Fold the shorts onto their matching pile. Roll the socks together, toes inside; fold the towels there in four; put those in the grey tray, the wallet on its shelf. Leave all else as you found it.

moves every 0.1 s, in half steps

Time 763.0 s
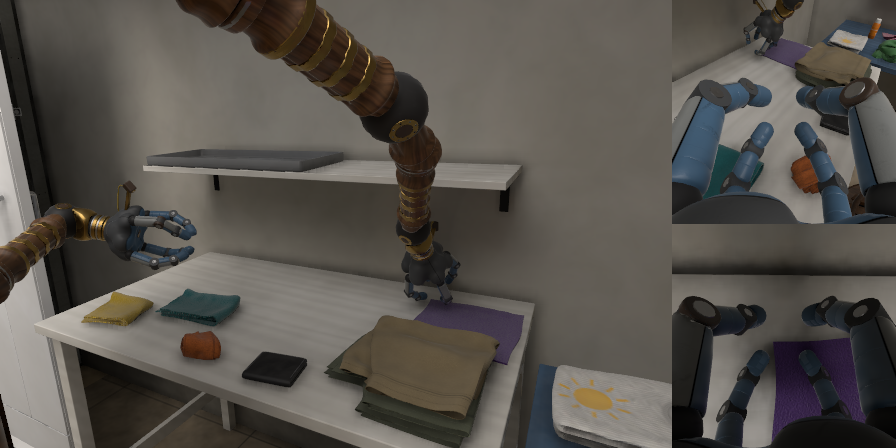C515 R568624544532577555538543418059t500460679i540500679m500540679r460500679e524500430 L410574505597522504519427435044t500532679i532500679m500468679r468500679e346564398

R497504499 L513496473506502490500
R496502497 L512494476506500490500
R496500497 L510494477507500492500
R496500497 L509496477505502493500
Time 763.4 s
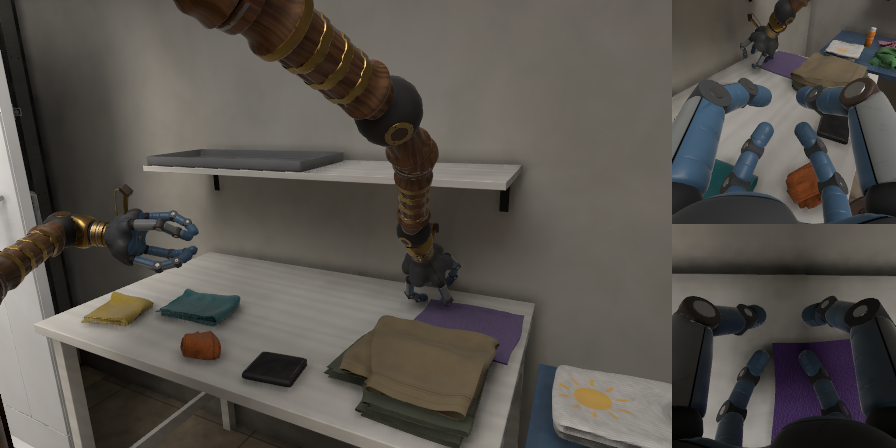C515 R568625544532577555538543418059t500460679i540500679m500540679r460500679e522501431 L413573500599515504514429431044t500532679i532500679m500468679r468500679e346563392

R495500496 L507498483503500494500
L506498490503500496500
L502498495
hold
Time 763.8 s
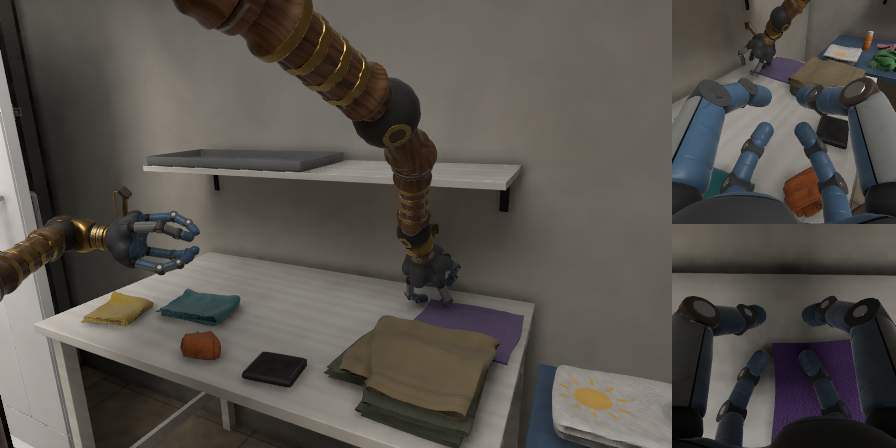C515 R568626544532577555538543418059t500460679i540500679m500539679r460500679e521502431 L415573497599513504512430430044t500532679i532500679m500468679r468500679e346562390

hold
R495496496
hold
R495496494
R495494494 L497500499
hold
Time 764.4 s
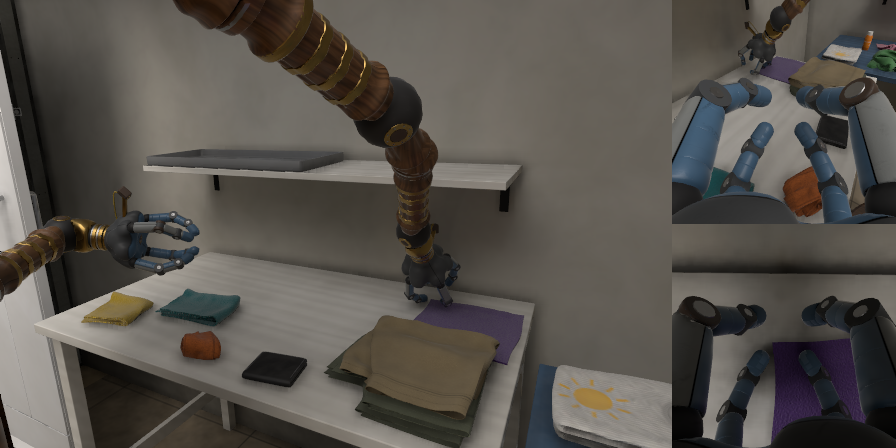C515 R568625544532577555538543418059t500460679i540500679m500539679r460500679e522501431 L414573497599513504512430430044t500532679i532500679m500468679r468500679e346562390

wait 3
R495498496
R495500496
R495502496
R495500496
